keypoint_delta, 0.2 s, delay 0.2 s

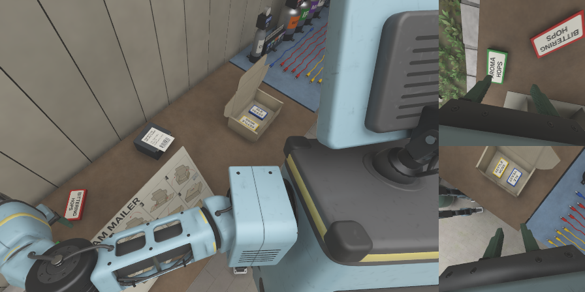R 471 526 693, -19 98 0, -16 -3 99, 36. L -450 746 102, 14 98 -11, 59 1 81, 82. Base. Camera 858, 6 86 51, 100 -7 0

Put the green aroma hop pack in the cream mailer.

R500500500501500500501499500 L500500500501500501501500501 B489510522
